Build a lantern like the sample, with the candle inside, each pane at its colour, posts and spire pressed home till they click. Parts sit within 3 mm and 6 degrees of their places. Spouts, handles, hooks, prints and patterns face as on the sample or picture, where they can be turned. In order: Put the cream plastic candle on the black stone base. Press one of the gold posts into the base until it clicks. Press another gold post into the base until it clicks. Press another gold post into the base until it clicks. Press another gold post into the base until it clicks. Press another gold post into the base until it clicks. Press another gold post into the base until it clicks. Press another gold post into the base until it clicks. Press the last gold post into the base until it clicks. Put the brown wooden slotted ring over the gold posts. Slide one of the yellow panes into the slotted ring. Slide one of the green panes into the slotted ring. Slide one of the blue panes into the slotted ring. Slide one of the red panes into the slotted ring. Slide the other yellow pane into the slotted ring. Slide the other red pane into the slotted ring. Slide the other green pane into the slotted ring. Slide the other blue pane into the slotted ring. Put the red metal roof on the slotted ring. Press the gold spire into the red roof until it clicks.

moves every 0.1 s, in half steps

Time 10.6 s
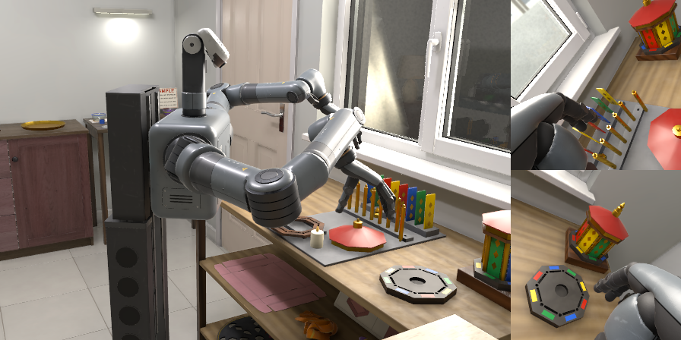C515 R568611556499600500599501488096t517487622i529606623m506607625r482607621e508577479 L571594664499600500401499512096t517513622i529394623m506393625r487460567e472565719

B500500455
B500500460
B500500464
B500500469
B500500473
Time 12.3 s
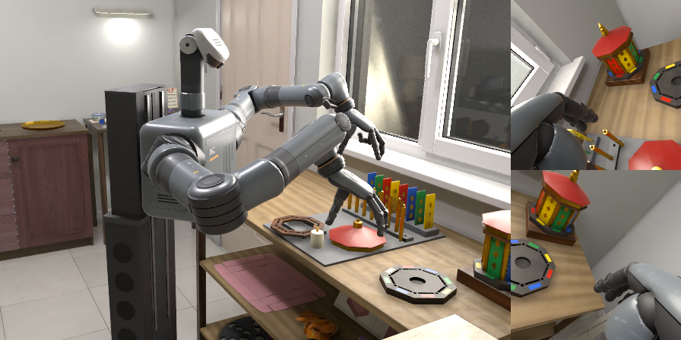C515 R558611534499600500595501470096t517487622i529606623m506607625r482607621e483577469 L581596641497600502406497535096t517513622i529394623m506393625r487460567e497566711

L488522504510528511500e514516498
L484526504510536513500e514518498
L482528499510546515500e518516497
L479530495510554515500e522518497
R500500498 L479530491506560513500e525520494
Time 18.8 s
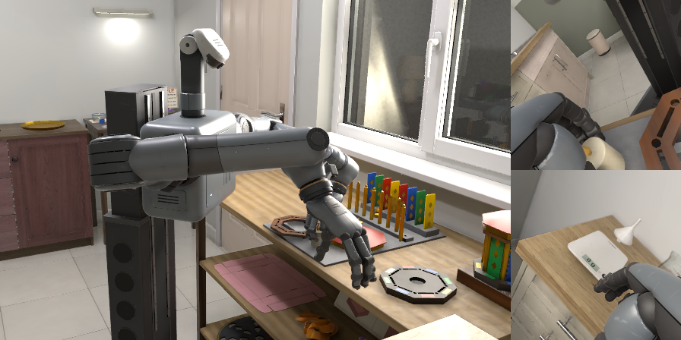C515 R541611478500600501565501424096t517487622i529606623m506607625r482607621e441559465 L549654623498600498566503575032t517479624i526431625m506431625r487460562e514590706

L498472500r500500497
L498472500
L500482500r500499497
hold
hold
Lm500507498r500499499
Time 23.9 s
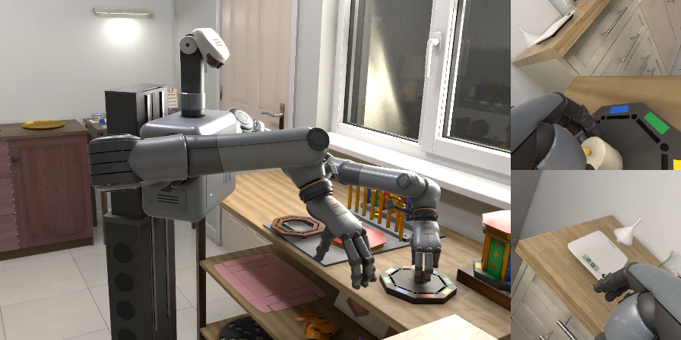C515 R541611478500600501565501424096t517487622i529606623m506607625r482607621e441559465 L608657563498600497510503599050t517488624i527421625m506421625r487459560e551607650

Li500496500r500501506
L500496500r500500505
L500482500
L500464502t500495500i500503500m500503500
L501448504t500490500i499508500m500508500
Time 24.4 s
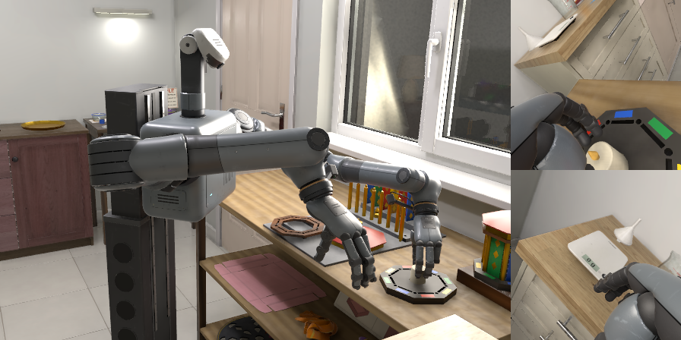C515 R541611478500600501565501424096t517487622i529606623m506607625r482607621e441559465 L609651563498600497510503599049t517486624i527420625m506420625r487460566e551606650

L499440510t500488500i499512500m500512500
L502442528500496500500t500497500i500502500m500501500
L505444552500494500500t500492499i500504499m500504499r500500498
L507456578500492502500t500497500i500503500m500503500r500500501
L510466596500492500500t500498499i500504499m500503499r500500501
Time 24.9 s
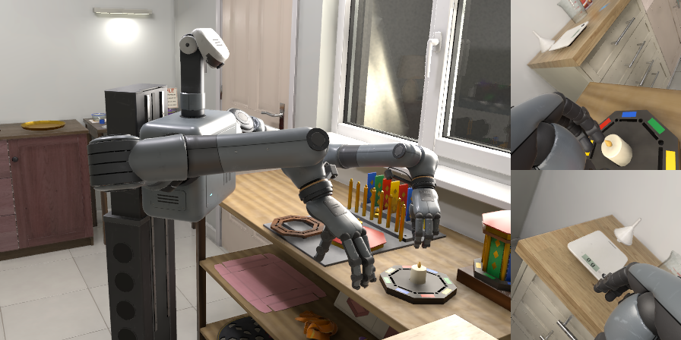C515 R541611478500600501565501424096t517487622i529606623m506607625r482607621e441559465 L610637576499600497505503600029t517475624i526430625m506430624r487460566e551601660

L510472602500492500500t501493498i499507499m500505499r500500498e480482570
L510474602502492502500t500499500i500501500m500501500r500501500e479478564
L510474600502492502500t500494499i500502500m500502500r500500499e478482556
L512474601500492500500t499504501i500497501m500499501r500500502e475480554
L512476601500492500500
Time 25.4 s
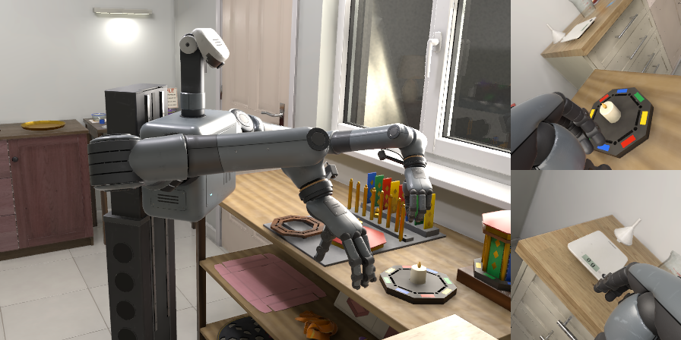C515 R541611478500600501565501424096t517487622i529606623m506607625r482607621e441558465 L613630604499600497497503600024t517473623i525432625m506432624r487460566e544596677

L510476602502492500500t500504501r500500501
L510478602502492502500
L510480602502492502500
L509490590502494500500
L508498574500494500500
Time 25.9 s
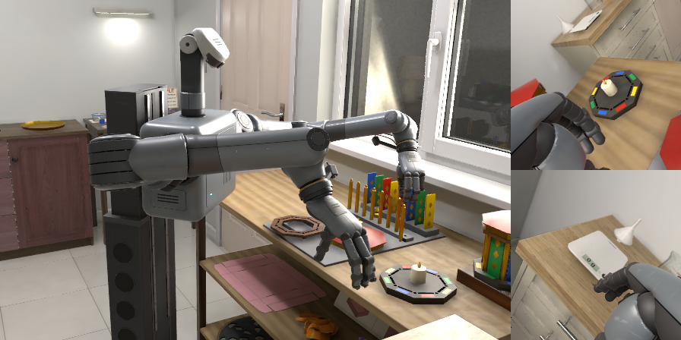C515 R541611478500600501565501424096t517487622i529606623m506607625r482607621e441558465 L616626630499600498490502600028t517475624i526431625m506431624r487460567e537591688

L507512548
L503522524
L501518506502500500500
hold
hold
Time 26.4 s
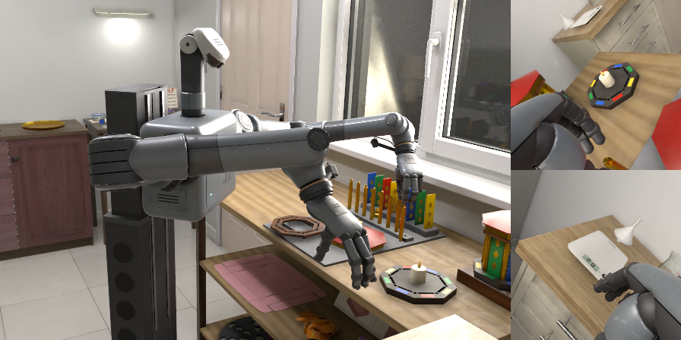C515 R541611478500600501565501424096t517487622i529606623m506607625r482607621e441558465 L617629635499600498489501599028t517475624i526431625m506431624r487460567e536592690

hold
L500520500
L500540500
L500544500e498510500
L500534500t500497500i500504500m500503500
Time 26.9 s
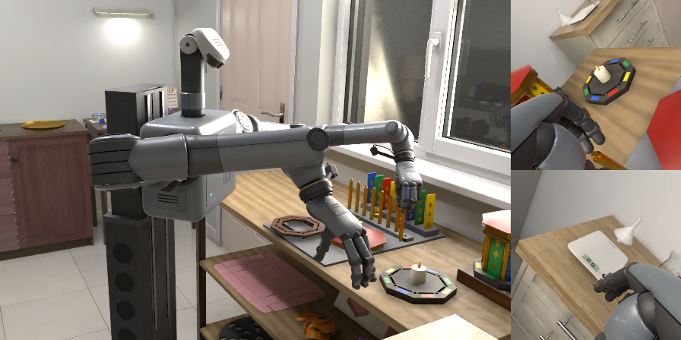C515 R542612478500600501565501424096t517487622i529606623m506607625r482607621e441558465 L617636635499600499489501599028t517475624i526431625m506431624r487460567e535594690

L500520500500498500500t500495500i499506500m500505500
L500510500t500495500i499507500m500505500
L500502500t500496500i499507500m500505500
Lt500496500i499507499m500505500
Lt500496500i499507499m500505500
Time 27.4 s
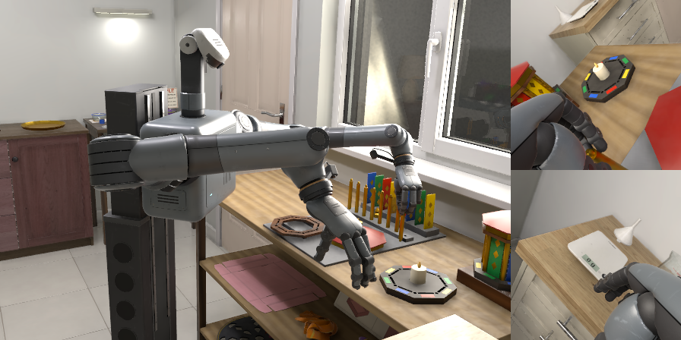C515 R541611478500600501565501424096t517487622i529606623m506607625r482607621e441559465 L617638635499600498488501599011t517468624i525442625m506439625r487460567e535595690

Lt500496500i499506500m500505500
Lt500496500i500504500m500505500
Lt499500500i500504500m500505500
Lt500495499i500502499m500502499
Lt501489496i500504498m500503497r500500497
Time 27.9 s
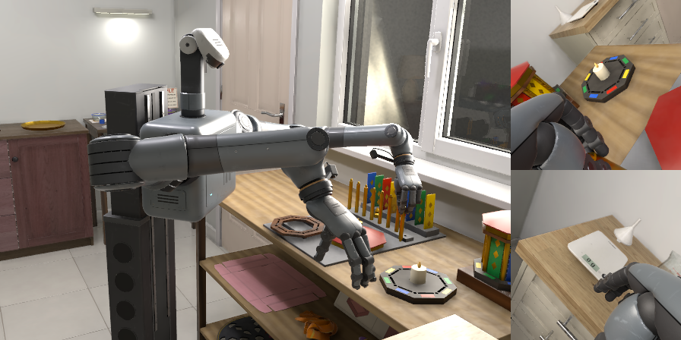C515 R541611478500600501565501424096t517487622i529606623m506607625r482607621e441559465 L617638635499600498488501599005t517467624i524447625m506443625r487460567e535594690

Lt502482494i500506497m500505496
L500492500t502484494m500507496r500500497
L500480500t501486495i499507497r500500497
L498474500t501487496m500509497r500500497
L498474500r500500497
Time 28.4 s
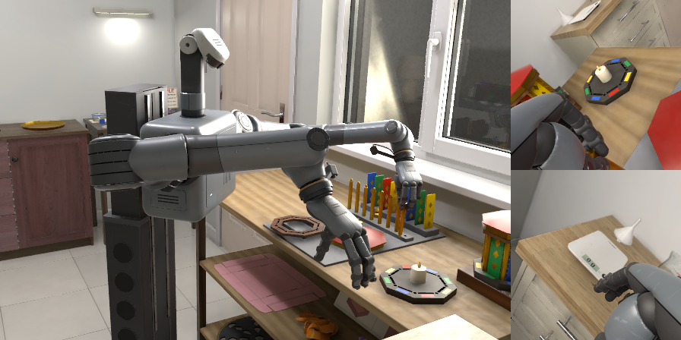C515 R541611478500600501565501424096t517487622i529606623m506607625r482607621e441559465 L617635635499600499488501599002t517463623i524448624m506443625r487460561e535593690

L500482500
Lm500509496r500500497
hold
hold
L499490482r500499499
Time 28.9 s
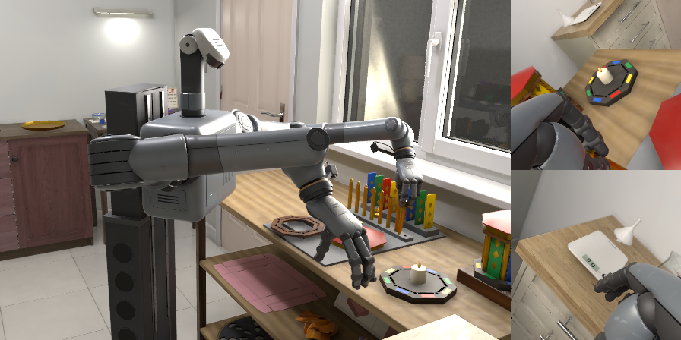C515 R542611478500600501565501424096t517487622i529606623m506607625r482607621e441559465 L617633635499600499488501599002t517464623i524448624m506443625r487460558e535593690

L499480462
L499476434500500498500
L497476411i500506498m500509495r500499499
L498476397498500498500
L497478393497500496500
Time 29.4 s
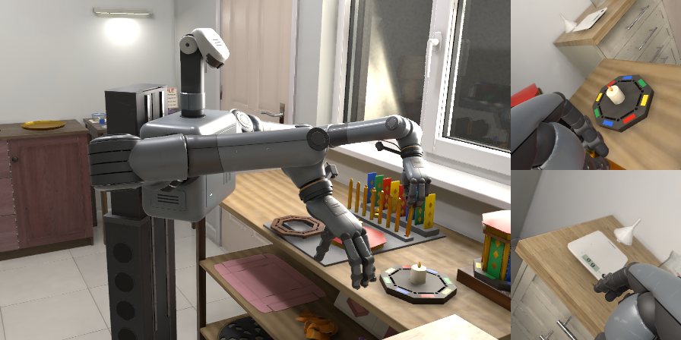C515 R541611478500600501565501424096t517487622i529606623m506607625r482607621e441559465 L617627613500600498489502599002t517464623i524448624m506443625r487458557e541594684

L497480393e532498457
L497478393
L497476393499500496500
L497478391497500496500
L499478391
